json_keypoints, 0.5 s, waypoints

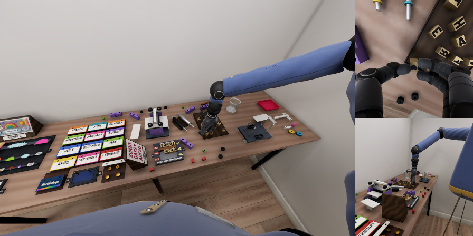R 652 -106 55, 1 -1 -100, 75 -66 1, 12, tips 0 -18 158, 15 16 160, -15 17 160. Base. Camera 136 9 755, 66 12 -75, 18 -98 0
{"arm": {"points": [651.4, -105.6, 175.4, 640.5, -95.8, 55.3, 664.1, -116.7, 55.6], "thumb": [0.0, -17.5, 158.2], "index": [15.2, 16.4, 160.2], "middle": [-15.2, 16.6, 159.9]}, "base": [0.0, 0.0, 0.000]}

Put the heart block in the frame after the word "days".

{"arm": {"points": [621.3, -59.1, 210.6, 620.0, -53.3, 90.3, 625.8, -72.4, 91.0], "thumb": [0.0, -14.9, 156.7], "index": [15.2, 13.4, 159.0], "middle": [-15.2, 14.6, 158.8]}}
